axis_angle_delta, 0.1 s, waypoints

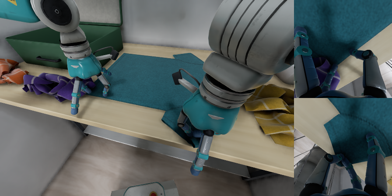R 257 -137 818, 0 0 -100, -39 -92 0, 0, tips 0 -6 121, 76 0 122, 0 4 118, -75 0 122. L 444 120 817, 0 0 -100, -37 -93 0, 45, tips 0 30 124, 96 0 109, 0 -28 123, -96 0 109. Base. Head -8 45. Camera 157 -11 1054, 70 -10 -71, -14 -99 0

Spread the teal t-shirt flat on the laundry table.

right position: 0.1 -0.1 0.5; rotation: -0.03 -0.07 -1.00 0.5; thumb: 0.0 2.3 -1.9; index: 0.1 0.0 -0.1; middle: 0.0 -2.5 -2.1; ring: 0.0 0.0 0.0
left position: 0.1 -0.1 0.4; gripper: 5.5; thumb: 0.0 0.3 0.0; index: 0.0 0.0 0.0; middle: 0.0 -0.6 0.0; ring: 0.0 0.0 0.0
head: -0.3 -0.1
